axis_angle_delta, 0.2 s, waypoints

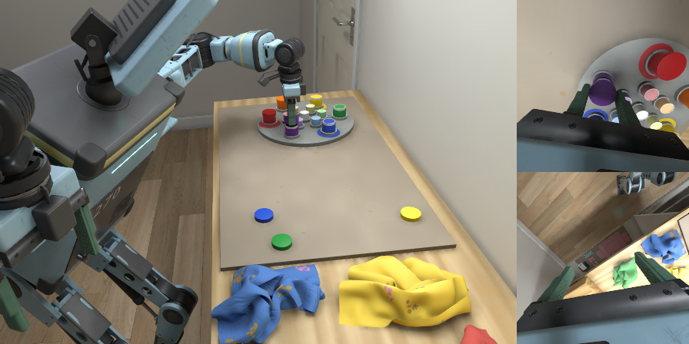R 342 -403 1125, 0 0 -100, 0 100 0, 110. L 358 553 890, 0 0 -100, -34 94 0, 46. Base. Camera 700 -668 1484, -30 79 -53, 95 32 -6

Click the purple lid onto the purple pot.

right position: 0.0 0.0 0.0
left position: 0.0 0.1 -1.2; gripper: 3.6
base: 0.0 0.0 0.0
